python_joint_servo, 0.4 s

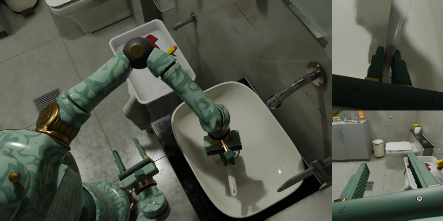R joints 71 -10 -73 79 -67 69 -102, 285 259 232, -72 69 -6, 67 72 18, 65. L joints -45 124 40 93 128 -48 -35, 607 339 147, 37 -27 -89, -89 -40 -24, 14. Torso joints 227. Camera 581 25 1206, -20 37 -91, 94 32 -8
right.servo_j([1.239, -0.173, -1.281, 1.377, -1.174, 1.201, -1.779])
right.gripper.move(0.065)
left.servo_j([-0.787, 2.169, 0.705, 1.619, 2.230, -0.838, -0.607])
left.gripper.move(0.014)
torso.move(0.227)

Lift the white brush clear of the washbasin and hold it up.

right.servo_j([1.105, -0.157, -1.170, 1.247, -1.043, 1.294, -1.897])
right.gripper.move(0.062)
left.servo_j([-0.629, 1.848, 0.774, 1.739, 2.545, -1.095, -0.705])
left.gripper.move(0.000)
